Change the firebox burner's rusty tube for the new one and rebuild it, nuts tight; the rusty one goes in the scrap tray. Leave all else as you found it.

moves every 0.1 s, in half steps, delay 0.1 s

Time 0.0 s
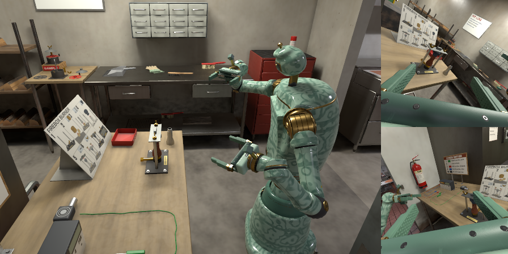C528 R536595549443508418418498557110e577634651 L530630449426506567561463570110e620678425

hold
R502496500 L502496500
R502490500e500496496 L502490500e506488496
R504480500e504490494 L502480500e510476494
R504470500e506480494 L502470500e512464492
R504464500e510470494 L504464500e512458492
R502456500e510464494 L502456500e510452492
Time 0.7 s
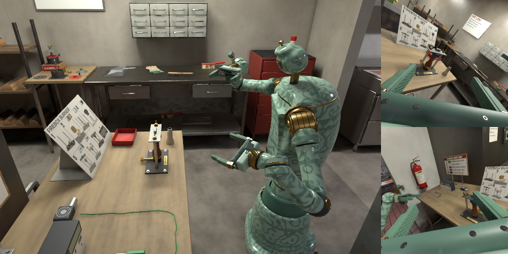C528 R537591549443508418418498557110e578632650 L531626449426506567561463570110e621674424

R502448500500500502500e510458492 L502448500500500502500e508446490
R502442500e508452492 L502442500e506444486
R502448500e508454494 L502450500e504448490
R500456500e510458494 L500456500e504452492
R500458500e510462496 L500458500e506454494
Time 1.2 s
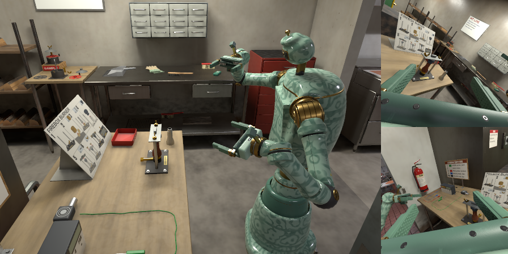C528 R537578549443508418418497557110e580621648 L531613449426506567561464570110e623660421

R500460500e510462496 L502458500e506454496
R502458500e510460496 L502458500e506454496
R502460500e510460496 L500458500e506454496
R500456502e508458496 L500456500e504452494
R500456502e508458496 L500458500e504454494
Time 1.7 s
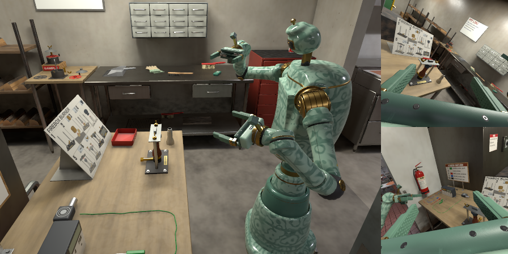C528 R537568549443508418418497557110e583610647 L531602449426505567561464570110e624648419

R500458500e508460496 L502460500e504456496
R500460500e508462496 L502460500e504456498
R500458500e508458496 L500456500e504452496
R500458502e508458498 L500456500e504452496
R500456500e506456498 L500456500e502452494
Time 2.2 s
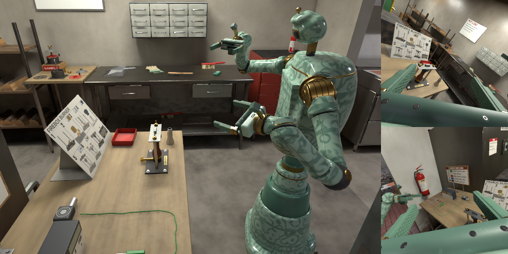C528 R537557549443508418418497557110e584600646 L531591449426506567561464570110e625636418

R500458500e504458496 L500458500e502454496
R500458500e506460496 L500460500e504454496
R500458502e506460498 L502458500e504454498
R502456502e506458498 L502456500e502454496
R502460500e504460498 L500460500500500498500e502456496
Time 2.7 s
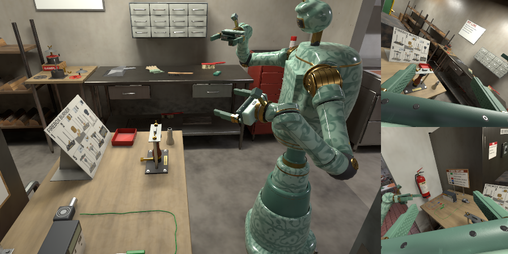C528 R536546549443508418418497557110e586589646 L531580449426506567561464570110e626624417

R500462500500500498500e504462496 L500462500e502456496
R498460500e504460496 L500460500e504456498
R500456500e504458498 L500456500e504452498
R502456500e504456498 L500454502e504450496
R502456500e504456498 L500454502e504450496
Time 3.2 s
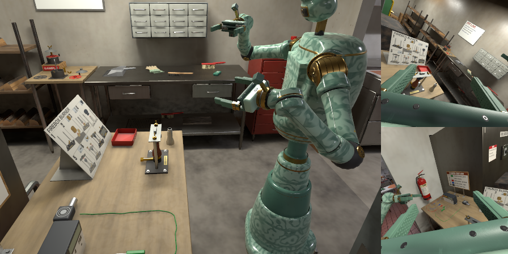C528 R536535549443508418418498557110e587579645 L530570449426506567561463570110e627612416

R500458500e504458498 L500458500e506452498
R498464500e506462498 L500464500e508456500
R500470500e506468500 L502470500e508460500
R500480502e504480500 L502478500e506472500
R500488502 L500488500e504484498
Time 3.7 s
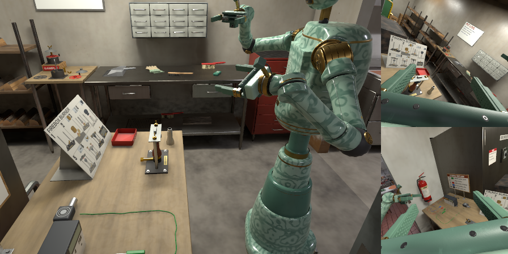C528 R536525549443508418418498557110e588568645 L530560449426506567561463570110e628600416

hold
L500498500
hold
hold
R502498500
B502500502
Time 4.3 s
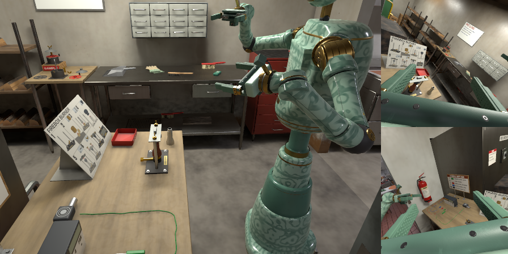C528 R536524549443508418418498557110e589567645 L530558449426506567561463570110e629598416

B504501505
B508502509
B511502512
B514503516
B517504520
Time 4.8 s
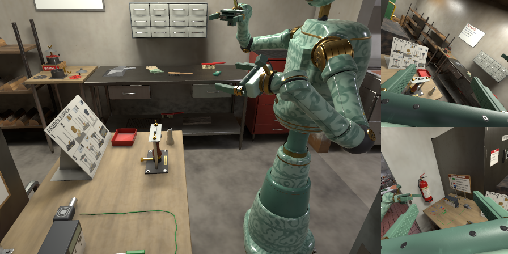C528 R533524546445508417416498555110e583567643 L530558446425506565559463572110e629598415

B521504523
B523505526
B525506528
B528506531
B530506533
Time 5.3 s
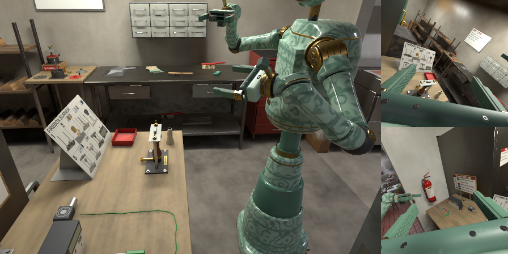C528 R521524536452508412412498548110e563567637 L526558436419506559553463576110e628598413

B531507535
B532508536
B533508538
B534508539
B535508539
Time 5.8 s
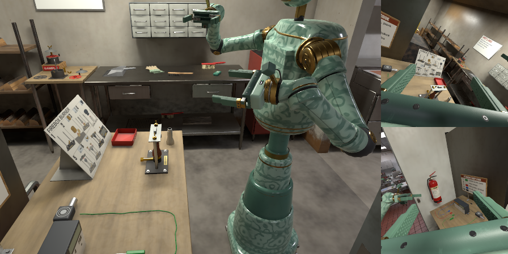C528 R506524518464508407407498536110e534567624 L523558420413506548543463583110e627598410

B535508538
B535508538
B533507538
B532507537
B531507535
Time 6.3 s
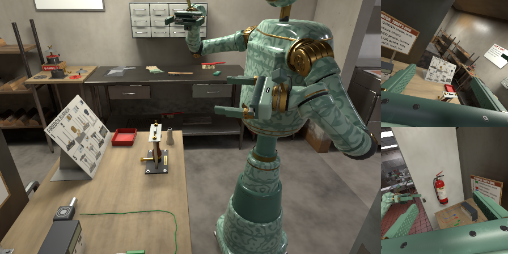C528 R491524497477508403403498523110e505567605 L522558402407506535531463588110e626598407

B530507533
B528506532
B526506529
B524505526
B521504523
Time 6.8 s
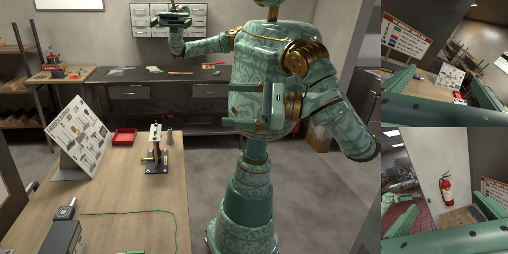C528 R481524478489508401401498511110e482567587 L523558387403506524520463591110e626598404

B518504520
B515503517
B511502513
B508502509
B505501506
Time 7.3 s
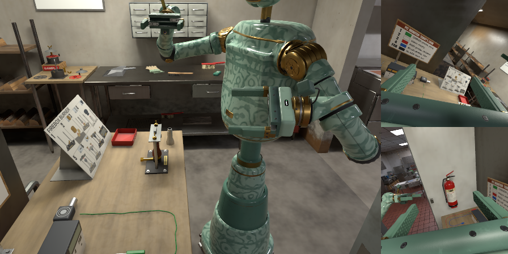C528 R476524466496508400400498504110e470567575 L525558378402506517514463592110e626598403

hold
hold
hold
hold
hold
